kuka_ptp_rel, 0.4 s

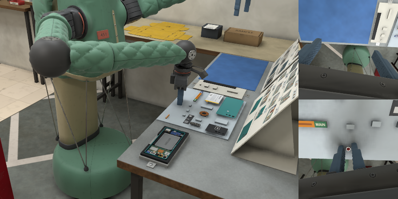R joints 98 44 -101 119 -88 83 49, 663 -125 18, 0 0 -100, 42 -91 0, 16. L joints 119 56 -95 107 -69 104 -128, 694 317 317, 0 0 -100, 0 -100 0, 110. Torso joints 489. Camera 1212 -1102 600, -52 72 -46, 80 60 3

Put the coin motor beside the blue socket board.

R: PTP_REL {A1 0.01, A2 0.00, A3 0.00, A4 -0.04, A5 0.07, A6 0.11, A7 -0.06}
R: GRIP(10.2)
